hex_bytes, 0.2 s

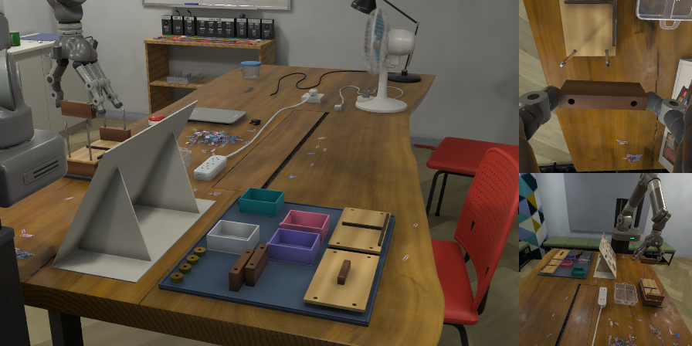R -480 378 1545, 1 100 -1, 92 -1 -39, 94, tips 0 -63 176, 30 103 173, 0 55 178, -30 95 176. Base. Camera 609, 0 35 94, 100 0 0

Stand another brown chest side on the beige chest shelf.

8236F986F8127F87887A9800800800800800800800800800800800800800800800
